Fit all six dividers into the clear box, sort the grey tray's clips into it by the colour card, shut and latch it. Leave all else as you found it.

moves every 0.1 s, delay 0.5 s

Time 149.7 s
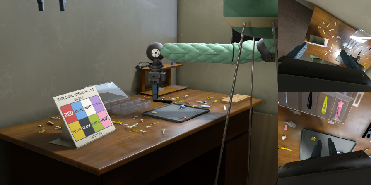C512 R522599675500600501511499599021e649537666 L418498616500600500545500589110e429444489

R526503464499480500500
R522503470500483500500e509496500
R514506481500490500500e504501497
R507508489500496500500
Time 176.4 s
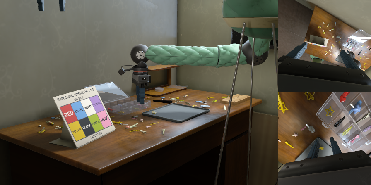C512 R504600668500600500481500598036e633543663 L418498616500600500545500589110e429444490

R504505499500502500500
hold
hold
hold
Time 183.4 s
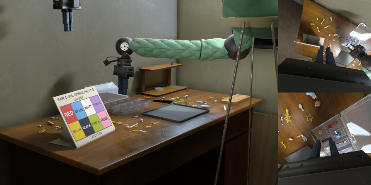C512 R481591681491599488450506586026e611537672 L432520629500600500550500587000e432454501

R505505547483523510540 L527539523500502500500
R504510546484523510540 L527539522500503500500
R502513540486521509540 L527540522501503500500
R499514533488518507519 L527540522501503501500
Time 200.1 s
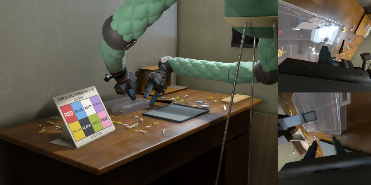C512 R510602685456571445546570555050e635559638 L494602697536582545552442563000e486514553

R496498503
R495498504
R496498503
R496498503
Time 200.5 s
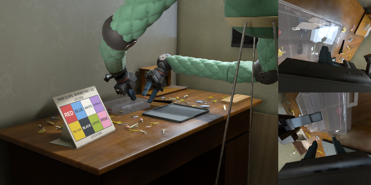C512 R507599685455571445545571555050e633558639 L494602697536582545552442563000e486514553

hold
hold
hold
R501499498
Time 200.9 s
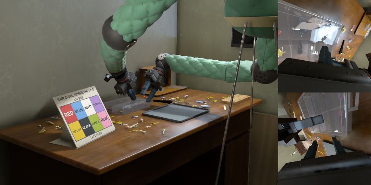C512 R506599686456571445545571554050e632558640 L494602697536582545552442563000e486514553

R506498494502501501530 L504501496
R510493494503500500500 L502494494498501500500
R513486496504500498500 L499486490497501501500
R517479497506500495500e511495505 L499478479497500502500
R521474496508500493500e515493508 L502476466497500503540
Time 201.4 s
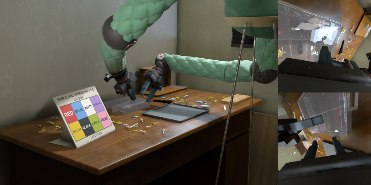C512 R506599686456571445546571554050e631558640 L493602697536582546552442563000e486514553

R525470496510500492500e519490512 L503478455496500503540
R526468496511500491500e520489514 L505479451496500503540
R525471497510500492500 L506480449496500503540
R521476498508500493500 L507481451496501503540
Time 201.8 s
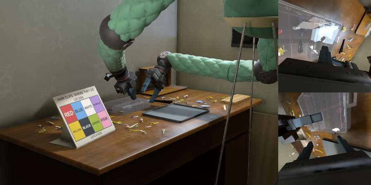C512 R510595685457574448547567557080e638557639 L493599695535583543553444564000e480512548

R515482499506500495500 L506483456496501503532
R510487499504499497500 L505485461496500502500e485494477
R505493498 L504489471497500501500e491498484
R502497498500500499500 L503492481498501501500
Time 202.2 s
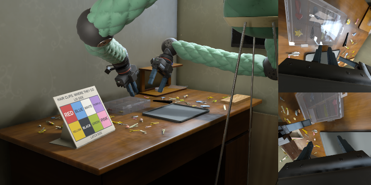C512 R519585684466585459554553565080e647554642 L495591679531586539555450567029e467509535

L502495490
hold
hold
hold
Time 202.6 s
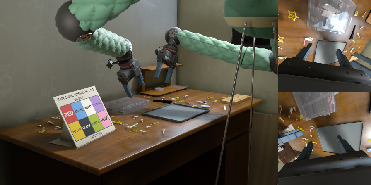C512 R526576684473591468557542570080e653550646 L497584659527590534557456570080e455505519

hold
hold
hold
hold
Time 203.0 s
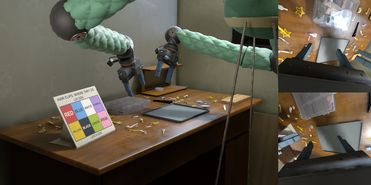C512 R527576683473591467558542570080e653550646 L498583655527591533558458570080e454504517

hold
hold
hold
hold
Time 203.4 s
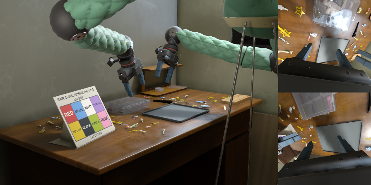C512 R527576683473591467558542570080e653550646 L498583655527591533558458570080e454504517

hold
hold
hold
hold
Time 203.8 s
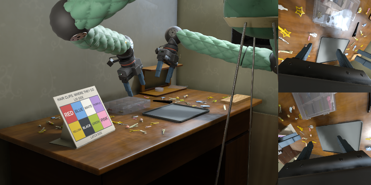C512 R527576683473591467558542570080e653550646 L498583655527591533558458570080e454504517

done
